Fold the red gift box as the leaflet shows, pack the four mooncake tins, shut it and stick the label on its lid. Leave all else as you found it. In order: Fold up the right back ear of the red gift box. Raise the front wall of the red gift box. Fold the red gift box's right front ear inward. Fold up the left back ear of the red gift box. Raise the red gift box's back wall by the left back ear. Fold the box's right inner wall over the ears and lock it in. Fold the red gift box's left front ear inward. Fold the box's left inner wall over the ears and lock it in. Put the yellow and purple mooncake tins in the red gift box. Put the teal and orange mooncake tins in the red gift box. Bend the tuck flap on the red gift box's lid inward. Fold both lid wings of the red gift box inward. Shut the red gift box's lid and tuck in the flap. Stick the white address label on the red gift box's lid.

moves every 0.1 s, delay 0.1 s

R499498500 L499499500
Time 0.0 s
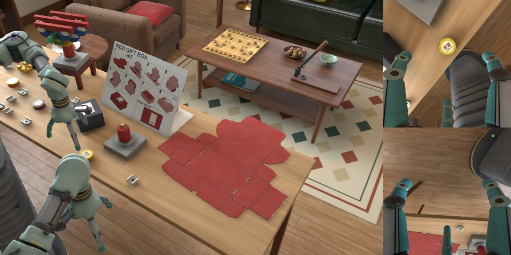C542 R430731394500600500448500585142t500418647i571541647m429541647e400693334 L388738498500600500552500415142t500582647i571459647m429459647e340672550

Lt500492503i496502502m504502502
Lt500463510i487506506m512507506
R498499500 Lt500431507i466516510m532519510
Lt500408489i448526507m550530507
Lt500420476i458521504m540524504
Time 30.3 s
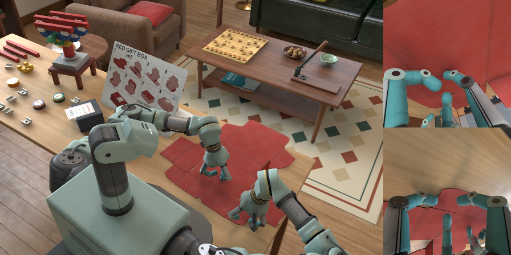C542 R547767426479596518426472562040t500472633i524514632m476514633e591719353 L532767469525596489552497585009t500500645i516490608m484490608e448709486

R500507500
R498504502
R495502504
R493501506
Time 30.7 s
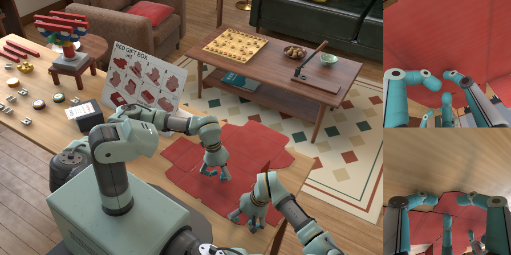C542 R547769426479596518426473562040t500472632i524514632m476514633e590720353 L532767469525596489552497585009t500499646i516490608m484490608e448709486

R492501506
R494499504
R496496503
R496494503t500504500
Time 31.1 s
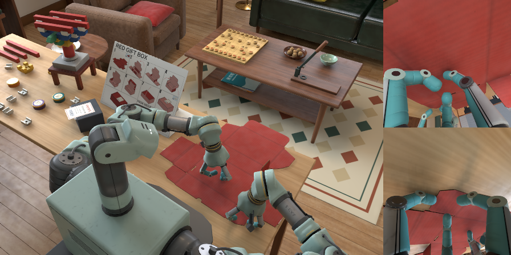C542 R546769427480596518426473562042t500468633i524514632m476514633e590720355 L532767469524596489552497585009t500499646i516490608m484490608e448709486

R497492502t500506499
R497491502t500507498
R497490502t500509497 Lt500519509
R496489503499500499500t500510496
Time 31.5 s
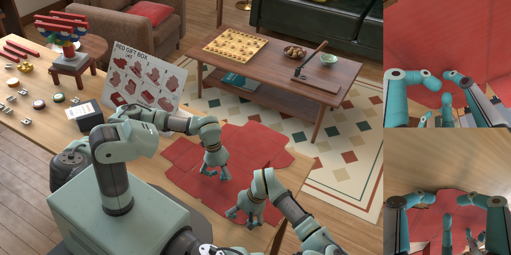C542 R545767427480596518426473562043t500467635i524514632m476514633e590719356 L532767469524596489552497585010t500499646i516490608m484490608e448709486

R495489504498500498500t500510496
R493489505496499496500t500511496 Lt500520509
R492490506496499495500
R490490507495499493500t500511496
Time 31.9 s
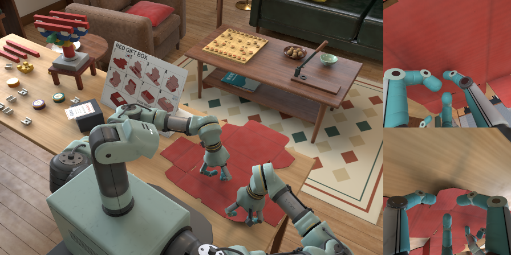C542 R545763428483597514426478563042t500469634i524514632m476514633e590716361 L532766469524596489552497585010t500499646i516490608m484490608e448709486

R491490507494500493500t500509496i502501500m498501500
R499491500496500495500
R508495493499500499500t500507497
R512506488503500503500m499501500
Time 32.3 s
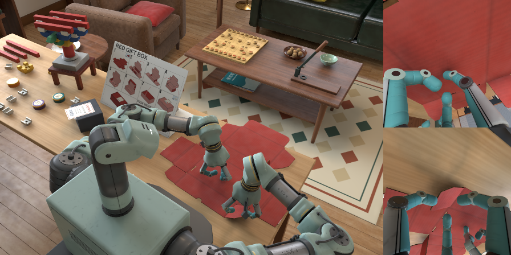C542 R544760429490599508424487564040t500475630i526515632m475515633e590711366 L532766469525596489552497585010t500499646i516490608m484490608e448709486

R511516487505500507500t500496502
R503523490506500507500t500493503 Lt500520508
R496524495505500506500
R487517504t500496501
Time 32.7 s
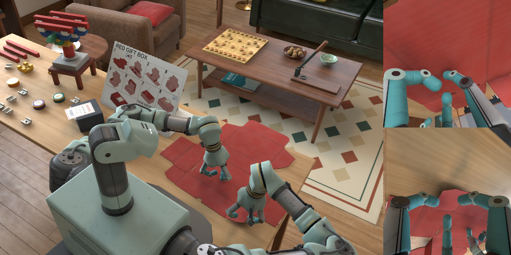C542 R547765425484598514425479563043t500472632i526515632m474515633e591718356 L532766469525596489552497585009t500499646i516490608m484490608e448709486

R481507510
R480494512
R483484510499500499500 Lt500518508
R485477509497500496500
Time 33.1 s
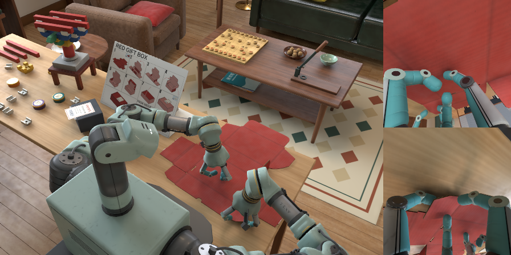C542 R541767428482597515426476563045t500469632i526515632m474515633e589720361 L532767469525596488552497585009t500500645i516490608m484490608e448709486

R485476509496500495500t500498501i497498500m504498500
R488484505496500499500i496498500m504497500 Lt500518509
R494494500496500504500i496498500m504497500
R499501496i496498500m504497500
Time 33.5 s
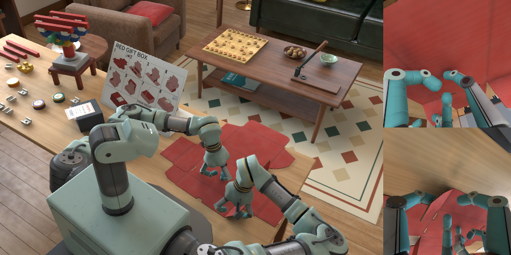C542 R536761430485598511425481563042t500467634i524513632m477513633e587715369 L532767469525596488552497585009t500500645i516490608m484490608e448709486

R501501497499500504500t500501499i498499500m501499500
Rt500506498i495497497m505497497
Rt500513495i488493492m513493492
Rt500518491i481489486m520489485
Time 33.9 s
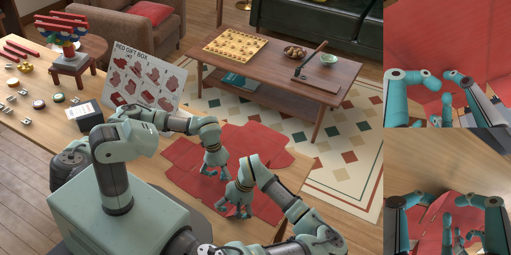C542 R536761429480598510426479564034t500469633i519511631m481511631e588716367 L532767469525596489552497585009t500499645i516490608m484490608e448709486

Rt500516491i483490487m517490486
Rt500513494i486492493m513492492
Rt500495507i511508510m488508510
Rt500491508i504505510m495505511 Lt500517509
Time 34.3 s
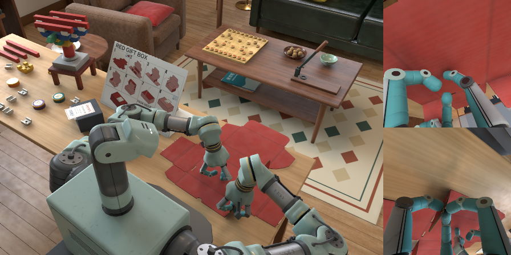C542 R536761429480598510426479564004t500485626i507502623m493502623e588716367 L532767469525596489552497585009t500499646i516490608m484490608e448709486

Rt500492506i502503508m497503509
Rt500496501i499500503m501500503
Ri496498501m504498501 Lt500519509
Ri496497500m505498500
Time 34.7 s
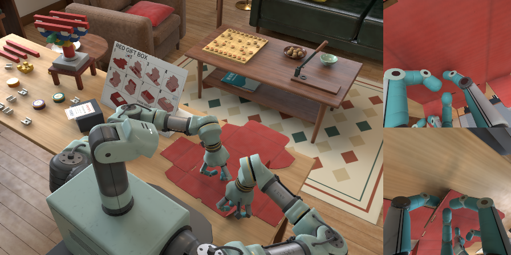C542 R536761429480598510426479564017t500476633i511506633m489506633e588716367 L532766469525596489552497585010t500498646i516490608m484490608e448709486

Ri496497500
Ri495497500m505497500 Lt500520508
Rt500504500i499500499m501499499 Lt500521508
Rt500506498i496498496m504498496
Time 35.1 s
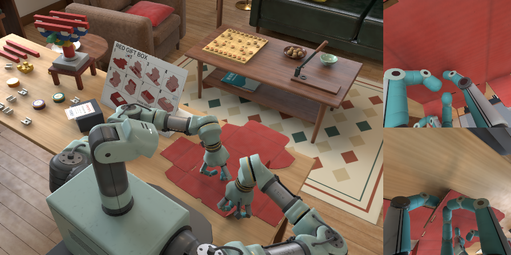C542 R536761429480598510426479564010t500476633i507503633m493504633e588716367 L532766469525596489552497585010t500499647i516490608m484490608e448709486

Rt500509497i493497494m507497494
Rt500508496i491496493m508496493 Lt500520508
hold
Rt500505498i490496494m510497494
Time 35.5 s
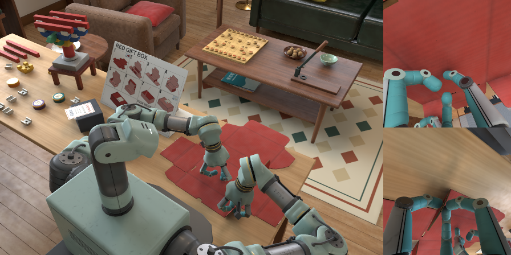C542 R536761429480598510426479564004t500483631i506502632m493501631e588717367 L532766469525596488552497585009t500499646i516490608m484490608e448709486

hold
R500499500
R502496503498500500500t500505498m510496494
R505492506496500501500i490496494 Lt500519508
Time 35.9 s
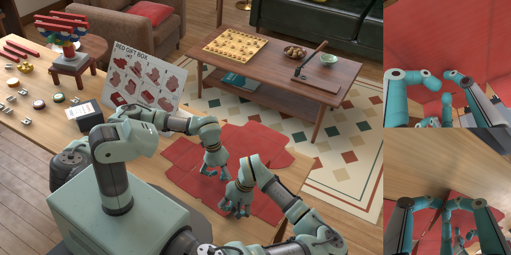C542 R536761430480598510426479564002t500484631i506501632m494501631e588716368 L532767469525596488552497585009t500500646i516490608m484490608e448709486

R509488511495500503500
R512487514495500504500t500506497m510496493 Lt500518508
R515487518495500504500i489496493m510496493
R516489520495499504500
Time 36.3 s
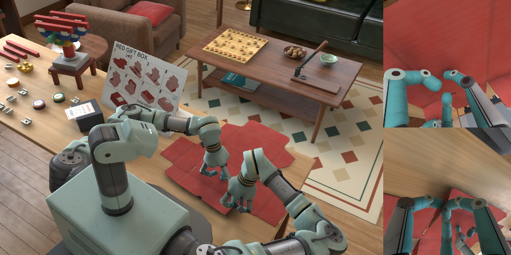C542 R539758433477597504427480565002t500485632i506501633m495501632e587713371 L532766468525596489552497585009t500501646i516490608m484490608e448709486

R518491523495500504500m511496493 Lt500516508
R519495524494500505500 Lt500515508
R520499525494500505500i488495492
R520503523494500505500m511495492 Lt500514507
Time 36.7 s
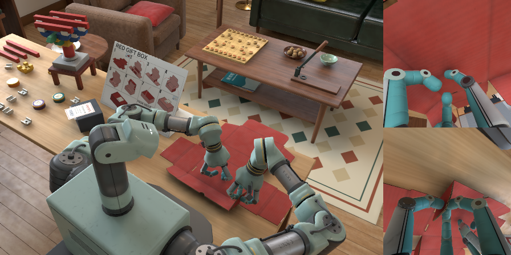C542 R544755439471596498428480566001t500485631i506501633m496501633e586709377 L532766468525596489552496585010t500502647i516490608m484490608e448709486

R515504517t500505497
R508503508 Lt500513506
R497499496502500498500
R489496486504500496500t500504498i491496494m508497494 Lt500513506
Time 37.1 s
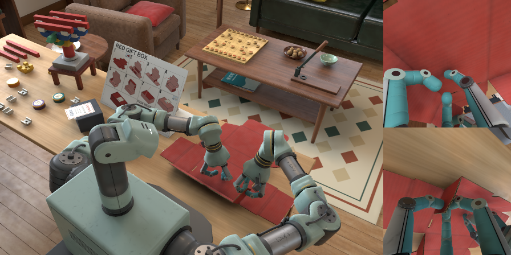C542 R548756444468594494429480567001t500485631i506501633m495501633e585707380 L532766469525596489552496585010t500501647i516490608m484490608e448709486

R488496485505500496500t500501499i497499498m503499498
R492498489t500499500i501500500m499500500 Lt500512506
R496499494502499499500t500498500i502501500m499501500
R497499496t500497500i503502500m498502500
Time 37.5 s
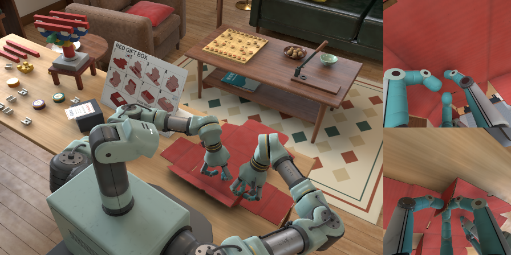C542 R545755440472596498428480566003t500484632i507502634m494501633e586709376 L532766469525596489552496585009t500501647i516490608m484490608e448709486

R497499497501500499500t500496499i503502499m497502499 Lt500512506
R496499496501500499500t500490500i511508499m488508499 L497512496t500512506
R496500496t500489500i509507499 L497506496
R496500496501500499500t500490501m491507500 L497499496t500511506
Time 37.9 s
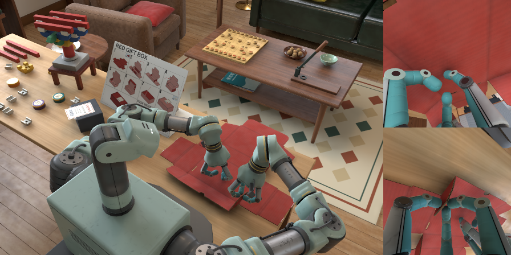C542 R544755439473596499427480566018t500476632i513506633m488505632e587709375 L533766469525596489552496585009t500501647i516490608m484490608e448709486

R497500496i503503500 L497492497
R496495496501500499500t500490503i509506500m491506500 L499486500500501500500t500510504
R496477495t500489505 L505486509502505499500t500506502
R494458495501499499500t500490504 L511489518503511498500t500496498
